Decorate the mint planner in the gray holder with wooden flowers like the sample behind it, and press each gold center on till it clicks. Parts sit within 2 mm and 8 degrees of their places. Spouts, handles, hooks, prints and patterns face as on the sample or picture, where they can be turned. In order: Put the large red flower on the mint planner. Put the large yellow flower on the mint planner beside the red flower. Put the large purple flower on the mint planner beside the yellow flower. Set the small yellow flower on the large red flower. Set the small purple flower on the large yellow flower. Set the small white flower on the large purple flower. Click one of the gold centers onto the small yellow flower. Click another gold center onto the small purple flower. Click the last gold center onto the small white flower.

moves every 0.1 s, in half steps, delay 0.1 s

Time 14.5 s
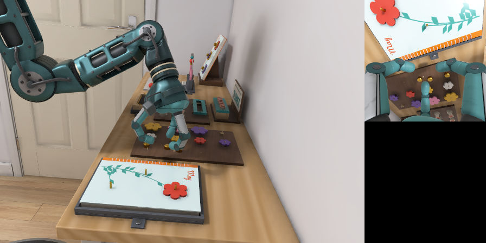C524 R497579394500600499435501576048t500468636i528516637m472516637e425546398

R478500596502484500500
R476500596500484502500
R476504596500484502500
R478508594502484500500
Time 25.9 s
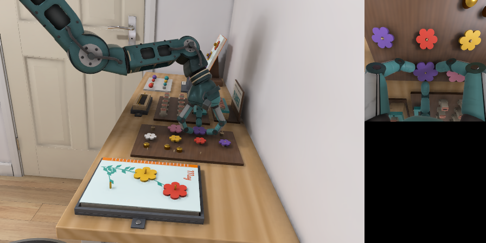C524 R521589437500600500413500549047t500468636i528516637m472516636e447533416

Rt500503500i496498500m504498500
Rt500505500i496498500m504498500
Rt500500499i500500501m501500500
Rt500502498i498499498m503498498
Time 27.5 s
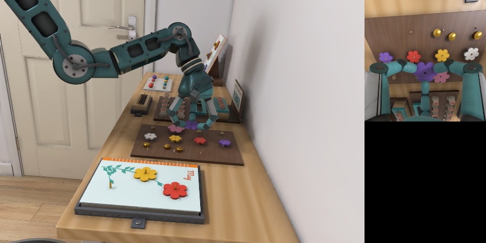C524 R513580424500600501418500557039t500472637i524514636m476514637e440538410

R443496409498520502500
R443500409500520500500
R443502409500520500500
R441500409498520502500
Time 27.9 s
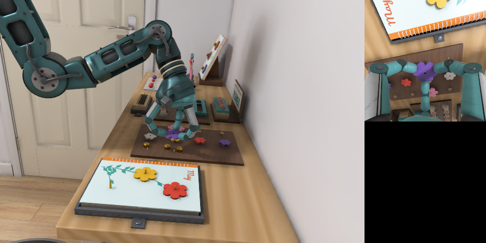C524 R500579404501600501428500569039t500472637i524514636m476514637e429544401

R443500409498518502500
R443500409500518502500
R443502409500520500500
R443504411498520500500
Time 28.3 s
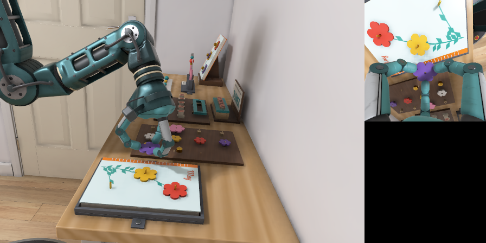C524 R488579384500600501438499579039t500472637i524514636m476514637e418548395

R450504422498518502500
R459504434498514502500
R472504453498510500500
R482504470498506500500
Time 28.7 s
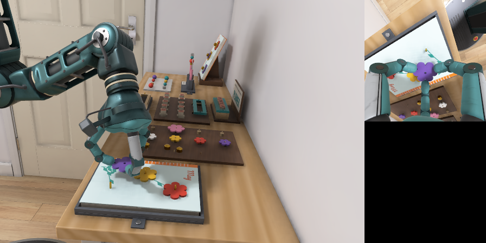C524 R477580367500600500449500586039t500472637i524514636m476514637e409549392

R491502485
R497502494
hold
hold
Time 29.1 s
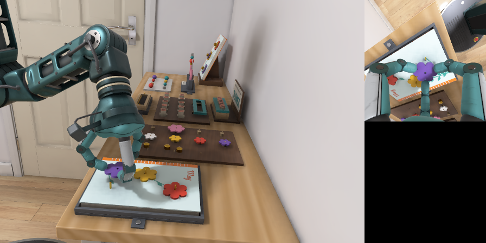C524 R476580364500600500450500587039t500472637i524514636m476514637e407549392

hold
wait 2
R491504487
R484508477
R486512479500502500500
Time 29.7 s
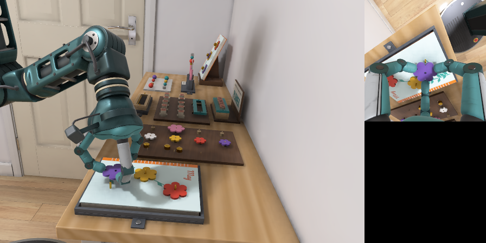C524 R474581363500600500450500587039t500472637i524514636m476514637e407549392

R493512487
R497514494
R500514498
R500514500
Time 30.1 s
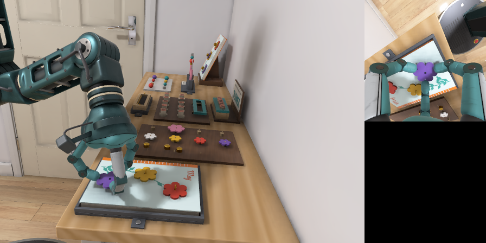C524 R473584360500600500451500587039t500472637i524514636m476514637e405549393

R500514500
R500514500
R500514500
hold
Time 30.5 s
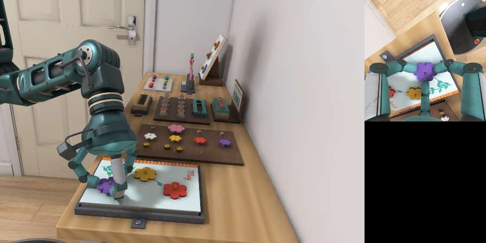C524 R473587360500600500451500587039t500472637i524514636m476514637e404549393

hold
hold
R500500500t500503498i497498499m504497498
R500502500t500500499i499500500m501500500
Rt500499500i501501500m499501500
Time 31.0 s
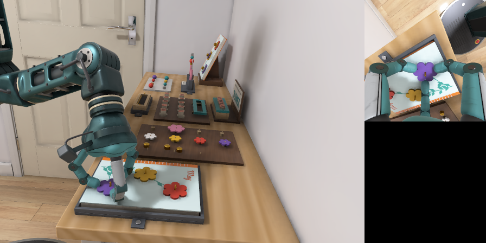C524 R473588360500600500451500587039t500472637i524514636m476514637e403549393

R500500500t500498500i502501500m498501500
R500494500t500497501i503502500m497502500
R500486500t500496500m497502500
R500476500i502501500
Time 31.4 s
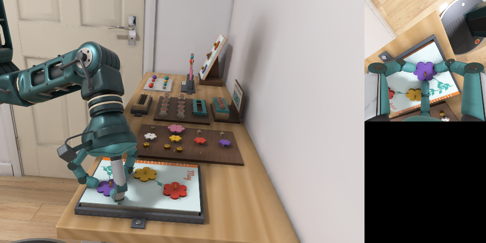C524 R473587360500600500451500587044t500469637i526515636m474515637e404549393

R502470504
R507474517502496500500
R515482531502492500500
R528484553500488500500
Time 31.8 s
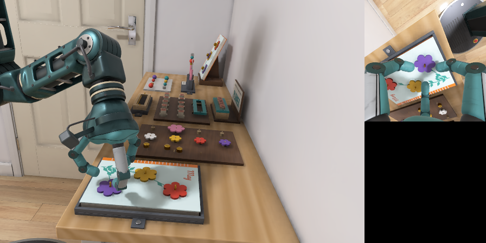C524 R474582362500600500449500586048t500467637i528516637m472516637e405549393

R536486569500484500500
R541492582500480502500
R545496588500478500500
R545498590500480500500
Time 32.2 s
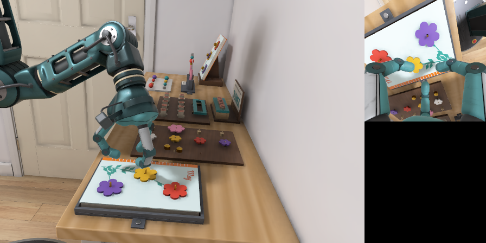C524 R482579378500600499438500578048t500467637i528516637m472516637e410549393

R545500590502480500500
R545500590502478500500
R545500590502478500500
R547502590502480500500
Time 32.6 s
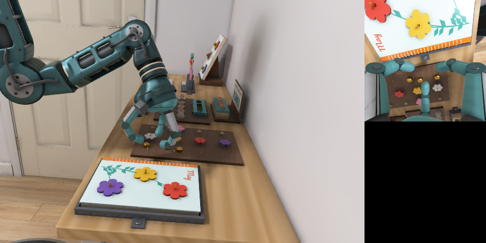C524 R492579398499600499426500567048t500467637i528516637m472516637e418548397

R545508586502480498500
R540514578502482498500
R531516565502484500500
R520514544500488500500
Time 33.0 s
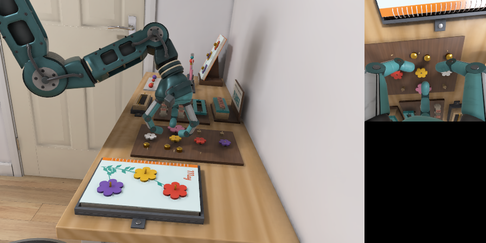C524 R501581416499600500417500556048t500467637i528516637m472516637e427545403

R512510525
R505504508
R502500502
hold
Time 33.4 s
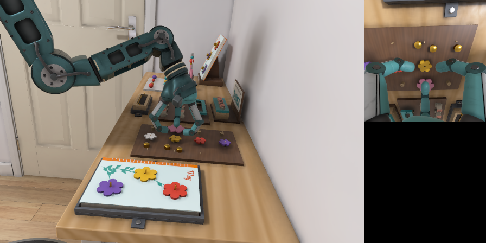C524 R503583421500600500415500553048t500467637i528516637m472516637e430543406

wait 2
R500510500t500505500i496497500m504498500
R502518500
R500522500m504498500
R500522500t500502499m501499499
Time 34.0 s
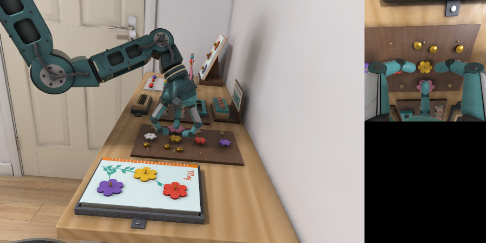C524 R503585421500600500415500553042t500471637i525514637m475515637e430544406

R500518500t500504498i497498498m504498498
R500514500t500501499i499499499m502499499
Rt500502499i496498498m504498498
Rt500499501i501501501m499501501
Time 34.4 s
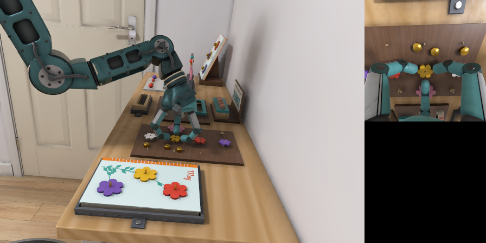C524 R503589421500600500415500553035t500474635i522513635m478513635e429544405

hold
hold
Rt500502501i498499501m502499501
Rt500505500i496498500m504498500
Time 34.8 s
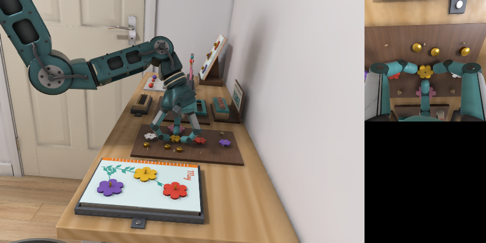C524 R503589421500600500415500553036t500474636i523513636m477513636e429544405

Rt500505500m504497500
Rt500504500i496497500m505497500
Rt500503500i496498500m504498500
Rt500503500i496498500m504497500
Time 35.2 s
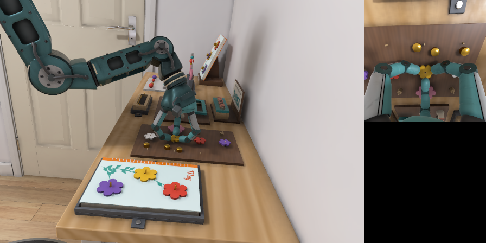C524 R503589421500600500415500553025t500479636i518511636m482510637e429544405

Rt500499499i499499499m502499499
Rt500501498i496498497m504497497
Rt500503497i493496495m507496495
Rt500505497m507496495
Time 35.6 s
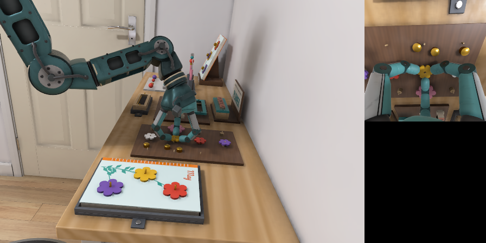C524 R503589421500600500415500553025t500478636i518510637m483510637e429544405

hold
R500496498
R500490498
R500480500
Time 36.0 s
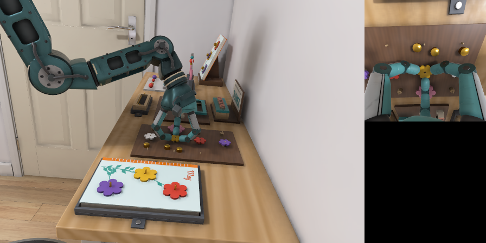C524 R503589421500600500415500553025t500478636i518510636m483510637e429544405

R500474498
R501476484
R501478464
R501478440500498500500
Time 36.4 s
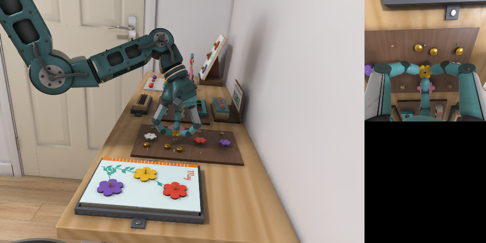C524 R504584419500600500415500553025t500478636i518510636m483510637e430544405

R503478422
R502482410
R502488402500498500500
R502494400
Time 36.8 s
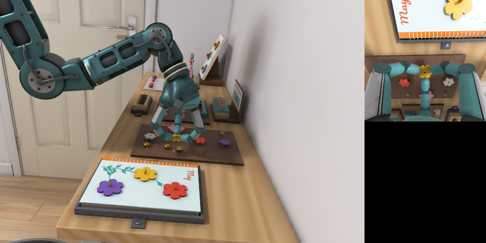C524 R504579401500600500415500552025t500478636i518510636m483510637e428545400

R502500400
R502502402
R502504404498498500500
R501504414
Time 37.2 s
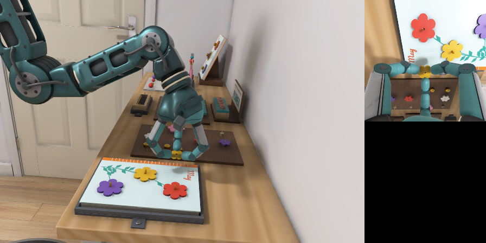C524 R504579379500600500414500552025t500478636i518510636m483510637e428545393

R500504428
R500504448
R501502468
R501500486i494495495m507495495
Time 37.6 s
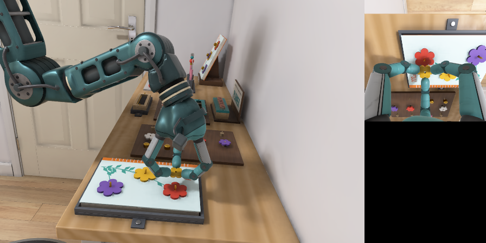C524 R505580365500600500414500551025t500478636i518510636m483510637e429545388

R501500494500500500500i494495495m506495495
Ri494495496m506495495
Ri494495496m506495495
Ri494495496m506495495
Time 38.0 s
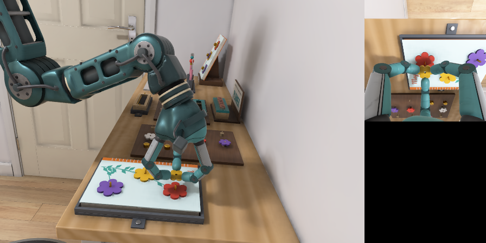C524 R505580364500600500414500551025t500478636i518510636m483510637e429544387

Ri494495495m506495495
Ri494495495m506495495
Ri494495496m506495496
Ri494495496m506494496
Ri494494496m506494495
Ri494494496m506494495
R500506496i494494496m506494495
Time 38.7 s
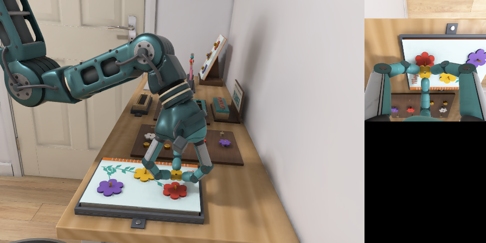C524 R505580364500600500414500551025t500478636i518510636m483510636e429544387

R501510490i494494496m506494496
R499512490i494494496m506494496
R501512494i494494496m506494496
R500512498500498500500i494494495m506494495
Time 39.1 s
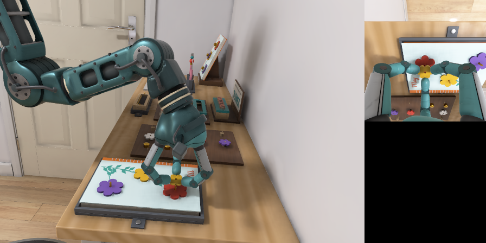C524 R505583362500600500414500551025t500478636i518510636m483510637e429545387

R500512500i494494495m506494495
R500512500i494494496m506494495
R500512500i494494496m506494495
R500510500i494494496m506494495
